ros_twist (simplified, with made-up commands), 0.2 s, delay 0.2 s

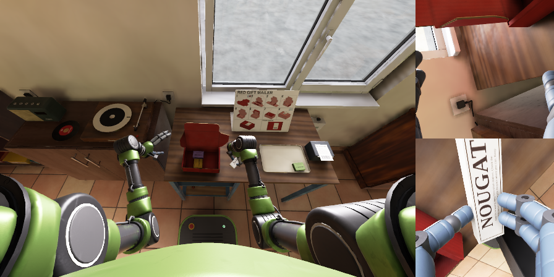R 472 -167 105, -13 -18 -97, -68 -70 22, 25, tips 0 -20 144, 12 22 146, -12 22 146. L 536 248 194, 62 -58 -53, -39 36 -85, 126, tips 0 75 145, 12 -74 147, -12 -74 147. Base. Head 0 58. Camera 102 0 946, 53 0 -85, 0 -100 0

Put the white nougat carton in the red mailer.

right_twist: {linear: {x: 0.028, y: 0.214, z: 0.000}, angular: {x: -0.04, y: 0.09, z: 1.00}}
right_gripper: {position: 0.010}
right_thumb: {thumb_x: 0.000, thumb_y: 0.000, thumb_z: 0.000}
right_index: {index_x: 0.000, index_y: 0.000, index_z: 0.000}
right_middle: {middle_x: 0.000, middle_y: 0.000, middle_z: 0.000}
left_twist: {linear: {x: 0.000, y: 0.002, z: -0.001}, angular: {x: 0.00, y: 0.00, z: 0.00}}
left_gripper: {position: 0.126}
left_thumb: {thumb_x: 0.000, thumb_y: 0.000, thumb_z: 0.000}
left_index: {index_x: 0.000, index_y: 0.000, index_z: 0.000}
left_middle: {middle_x: 0.000, middle_y: 0.000, middle_z: 0.000}
cmd_vel: {linear: {x: 0.000, y: 0.000}, angular: {z: 0.00}}
head: {pan: 0.00, tilt: 0.00}
